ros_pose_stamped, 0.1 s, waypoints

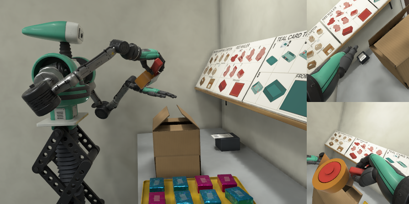R 460 -234 487, 29 54 -79, 80 32 51, 16, tips 15 32 124, 21 63 125, 4 63 125, -12 59 121, -28 59 109. L 486 100 272, 32 -6 -95, -93 19 -32, 29, tips 56 -104 74, 27 -143 97, 4 -153 102, -18 -145 97, -40 -123 85. Base. Camera 426 -1361 503, 2 99 -14, 100 -3 -6
right_pose: {position: {x: 0.4600, y: -0.2343, z: 0.4874}, orientation: {x: -0.483, y: -0.813, z: -0.323, w: 0.016}}
right_gripper: {position: 0.0162}
right_thumb: {thumb_x: 0.0155, thumb_y: 0.0317, thumb_z: 0.1244}
right_index: {index_x: 0.0206, index_y: 0.0627, index_z: 0.1252}
right_middle: {middle_x: 0.0040, middle_y: 0.0631, middle_z: 0.1249}
right_ring: {ring_x: -0.0123, ring_y: 0.0590, ring_z: 0.1210}
right_little: {little_x: -0.0276, little_y: 0.0591, little_z: 0.1091}
left_pose: {position: {x: 0.4859, y: 0.1000, z: 0.2720}, orientation: {x: -0.624, y: 0.764, z: -0.125, w: 0.106}}
left_gripper: {position: 0.0291}
left_thumb: {thumb_x: 0.0556, thumb_y: -0.1041, thumb_z: 0.0741}
left_index: {index_x: 0.0271, index_y: -0.1432, index_z: 0.0966}
left_middle: {middle_x: 0.0042, middle_y: -0.1533, middle_z: 0.1021}
left_ring: {ring_x: -0.0178, ring_y: -0.1452, ring_z: 0.0971}
left_little: {little_x: -0.0402, little_y: -0.1231, little_z: 0.0851}
base: {forward: 0.0000, left: 0.0000, turn_left: 0.000}

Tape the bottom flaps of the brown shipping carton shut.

right_pose: {position: {x: 0.4692, y: -0.2999, z: 0.4867}, orientation: {x: -0.430, y: -0.845, z: -0.307, w: -0.077}}
right_gripper: {position: 0.0013}
right_thumb: {thumb_x: 0.0200, thumb_y: 0.0632, thumb_z: 0.1105}
right_index: {index_x: 0.0206, index_y: 0.0476, index_z: 0.1196}
right_middle: {middle_x: 0.0040, middle_y: 0.0548, middle_z: 0.1218}
right_ring: {ring_x: -0.0124, ring_y: 0.0573, ring_z: 0.1205}
right_little: {little_x: -0.0271, little_y: 0.0600, little_z: 0.1089}
left_pose: {position: {x: 0.5038, y: 0.0416, z: 0.2788}, orientation: {x: -0.627, y: 0.764, z: -0.118, w: 0.099}}
left_gripper: {position: 0.0303}
left_thumb: {thumb_x: 0.0556, thumb_y: -0.1042, thumb_z: 0.0741}
left_index: {index_x: 0.0272, index_y: -0.1433, index_z: 0.0964}
left_middle: {middle_x: 0.0043, middle_y: -0.1531, middle_z: 0.1024}
left_ring: {ring_x: -0.0177, ring_y: -0.1446, ring_z: 0.0975}
left_little: {little_x: -0.0403, little_y: -0.1232, little_z: 0.0850}
base: {forward: -0.0002, left: 0.0006, turn_left: 0.000}
